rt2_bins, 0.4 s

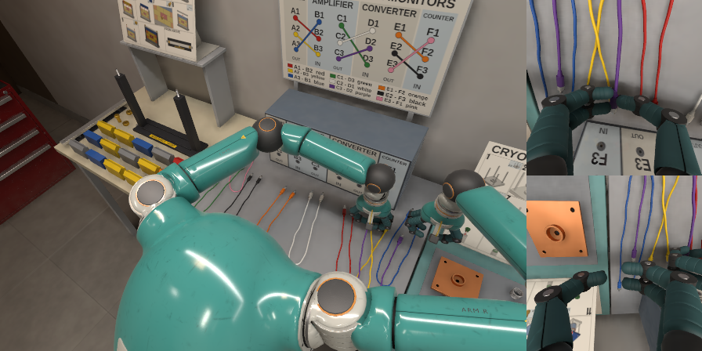R 451 -328 110, 11 5 -99, -6 100 5, 18, tips 0 -18 129, 12 17 130, -12 17 130. L 453 -178 46, 12 0 -99, -18 98 -2, 4, tips 0 11 130, 12 -9 130, -12 -11 131. Base. Camera -114 -277 868, 51 44 -74, 56 -82 -10

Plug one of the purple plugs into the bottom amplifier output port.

0 127 160 93 127 127 126 218 128 128 128 128 128 128 128 128 128 127 162 138 132 129 150 255 128 128 128 128 128 128 128 128 128 128 128 128
